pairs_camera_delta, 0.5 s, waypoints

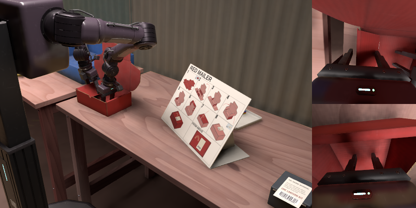R -256 -2 1572, -16 81 56, -66 34 -68, 44. L -345 -89 1652, 18 80 57, 74 27 -61, 68. Base. Camera 724, 1 -89 -45

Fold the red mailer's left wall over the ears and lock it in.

R: position x=+0 y=+9 z=+4 rotation rx=-0.1 ry=+0.3 rz=+0.0 | L: position x=+5 y=+14 z=+38 rotation rx=+9.4 ry=+1.9 rz=-5.4 grip=-1 | base forward=+0 left=+0 turn_left=+0.0
